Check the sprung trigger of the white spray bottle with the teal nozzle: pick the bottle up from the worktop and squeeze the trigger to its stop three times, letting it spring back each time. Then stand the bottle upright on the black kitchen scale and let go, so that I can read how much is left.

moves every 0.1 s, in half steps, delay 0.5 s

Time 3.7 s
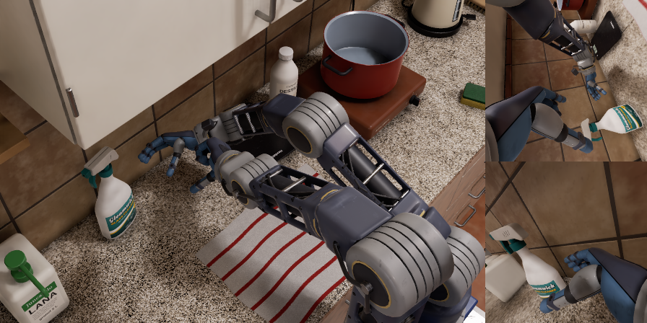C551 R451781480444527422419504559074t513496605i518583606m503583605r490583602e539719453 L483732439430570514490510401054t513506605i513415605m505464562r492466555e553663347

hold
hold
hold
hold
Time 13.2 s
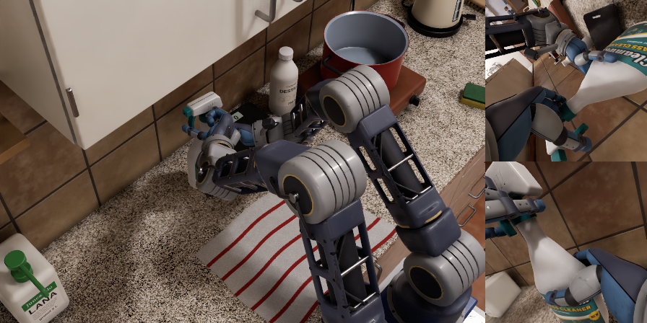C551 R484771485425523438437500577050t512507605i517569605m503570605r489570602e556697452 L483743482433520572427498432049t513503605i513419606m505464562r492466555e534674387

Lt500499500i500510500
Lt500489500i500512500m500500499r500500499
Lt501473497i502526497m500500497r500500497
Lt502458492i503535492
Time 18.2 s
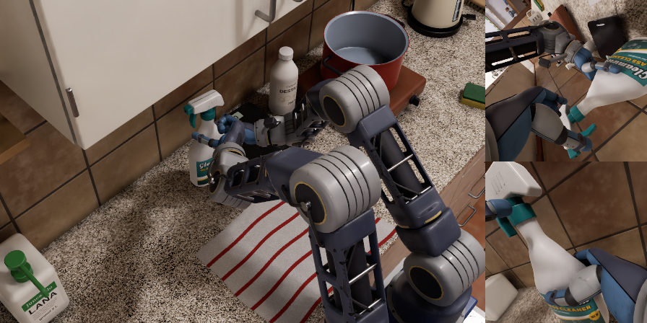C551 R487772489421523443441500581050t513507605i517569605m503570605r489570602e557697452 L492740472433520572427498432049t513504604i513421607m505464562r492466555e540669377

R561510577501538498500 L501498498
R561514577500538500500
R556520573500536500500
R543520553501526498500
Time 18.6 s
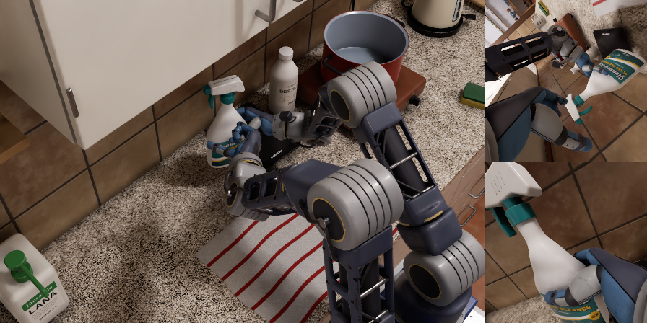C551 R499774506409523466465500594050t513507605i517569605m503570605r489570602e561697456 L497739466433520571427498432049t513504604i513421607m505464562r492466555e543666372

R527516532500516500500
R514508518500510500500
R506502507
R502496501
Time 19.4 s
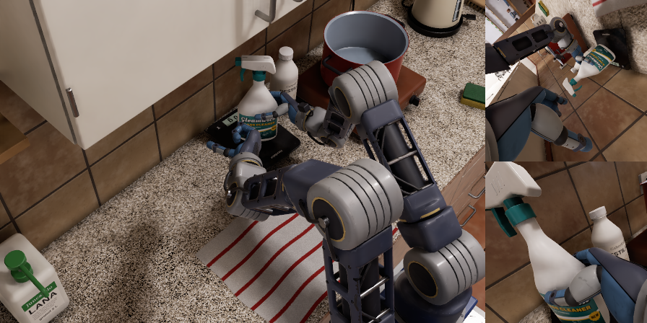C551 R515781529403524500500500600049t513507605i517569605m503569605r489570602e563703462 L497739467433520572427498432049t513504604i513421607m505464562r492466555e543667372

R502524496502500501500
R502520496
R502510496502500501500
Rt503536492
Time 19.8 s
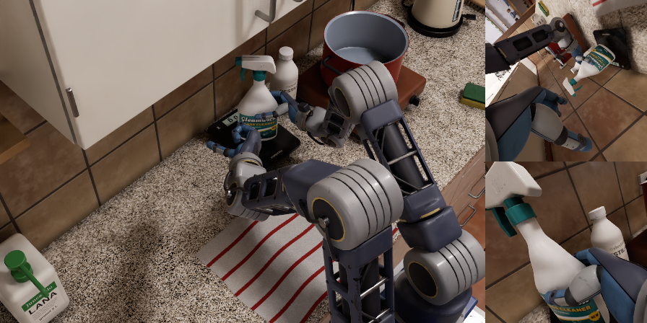C551 R515782529403524500500500600049t513507605i517569605m503569605r489570602e563704463 L497739467433520572427498432049t513504604i513421607m505464562r492466555e543667372

hold
hold
R501500498t501519498i500491499m500494499r500498500
Rt501500500i500499500m500499500r500499500
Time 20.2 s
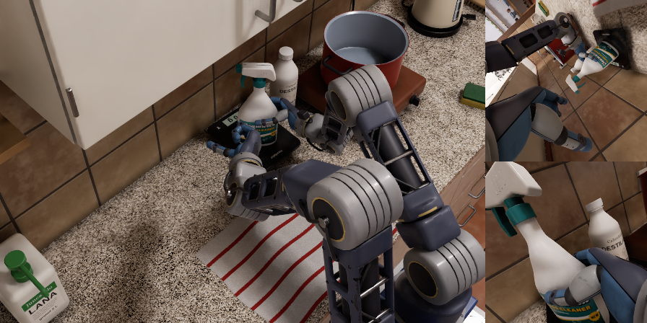C551 R515787528403523501500498600049t514507605i517569605m503569605r489570602e562708465 L497739467433520572427498432049t513504604i513421607m505464562r492466555e543667372

Rt500498500i500502500m500502500r500502500
Rt500496500i500504500m500504500r500505500
Rt500492499i500511500m500511500r500511500
Rt499488499i500514500m500513500r500511500
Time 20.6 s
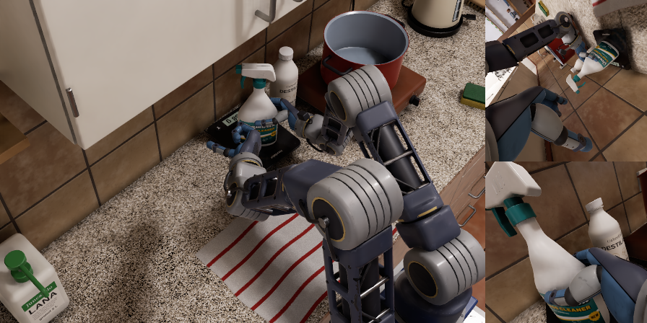C551 R515787529403523501500498600050t513507605i517569605m503569605r489570602e562708465 L497739467433520572427498432049t513504604i513421607m505464562r492466555e543667372

Rt499492500i500510500r500509500
Rt499497500m500504500
Rt500502500m500501500
hold
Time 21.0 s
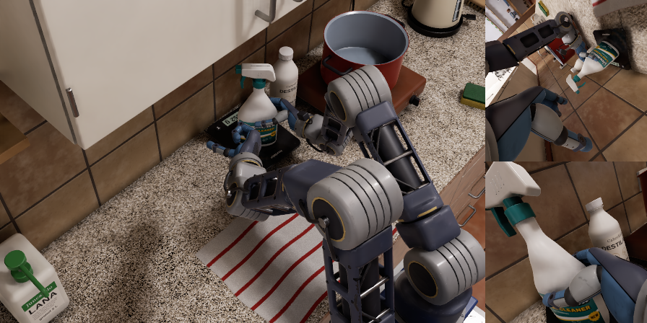C551 R515787529403523501500498600060t514501605i518574606m503574605r489575602e562708465 L497739467433520572427498432049t513504604i513421607m505464562r492466555e543667372

R511494496t500495499i500505499m500506500r500506500
R529486494
R553476491
R574468488
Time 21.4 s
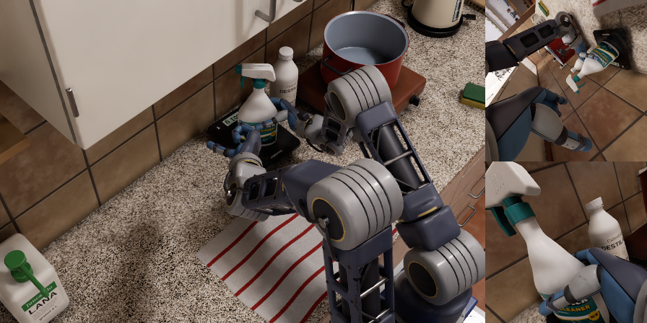C551 R515787528403523501500498600077t513494605i518584606m503584605r489584602e562708465 L497739467433520572427498432049t513504604i513421607m505464562r492466555e543667372

R588464486
R591462485
R579466486
R560474490
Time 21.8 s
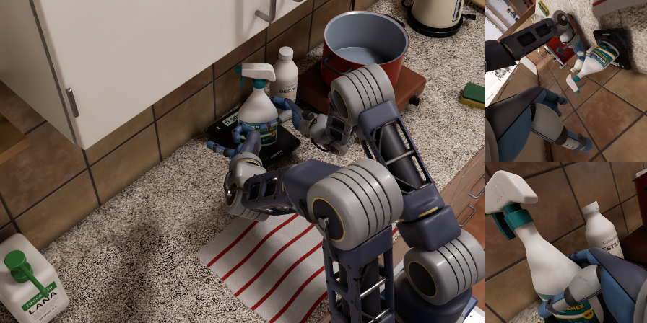C551 R521785528403523501500498600080t512490603i518588604m503589605r489589602e565705465 L497739467433520572427498432049t513504604i513421607m505464562r492466555e543667372

R536484495
R515494496
hold
R501498498
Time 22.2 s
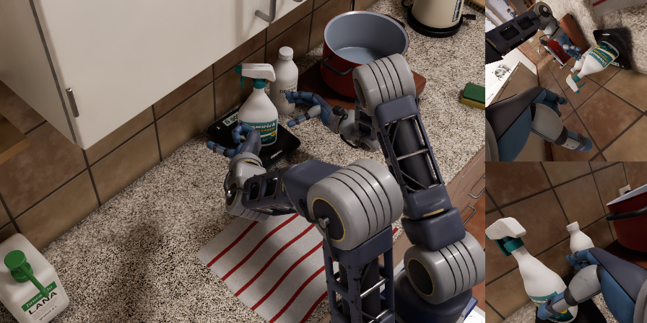C551 R539778525403523501500498600080t512489603i518589604m503589605r489590602e574698464 L497739466433520572427498432049t513504604i513421607m505464562r492466555e543667372

hold
hold
hold
hold
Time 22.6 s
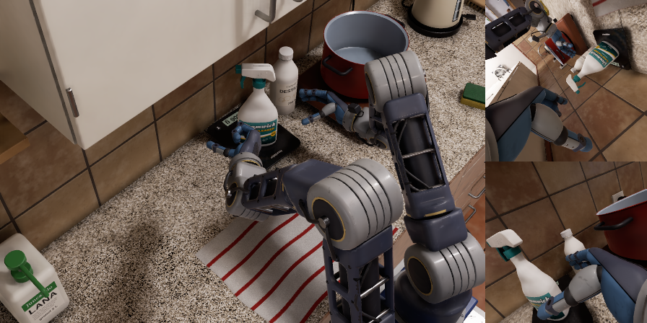C551 R544776524403523501500498600080t512489603i518589604m503589605r489590602e576697464 L497739467433520572427498432049t513504604i513421607m505464562r492466555e543667372

hold
R501498498
hold
hold
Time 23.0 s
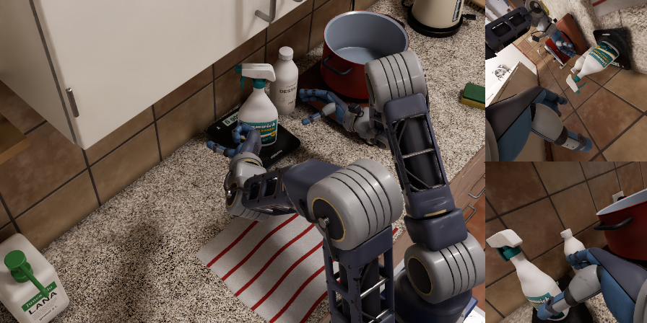C551 R544776524403523501500498600080t512489603i518589604m503589605r489590602e577697464 L497739467433520572427498432049t513504604i513421607m505464562r492466555e543667372

hold
hold
hold
hold
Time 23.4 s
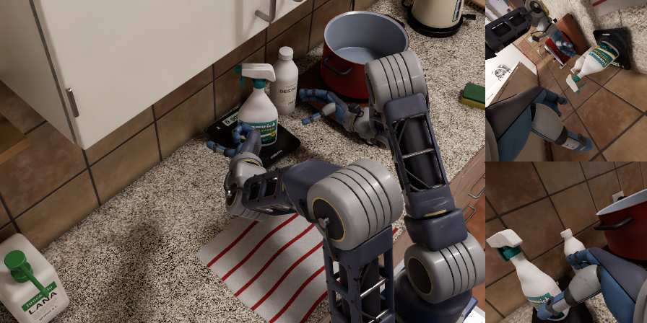C551 R544776524403523501500498600080t512489603i518589604m503589605r489590602e577697464 L497739467433520572427498432049t513504604i513421607m505464562r492466555e543667372

done
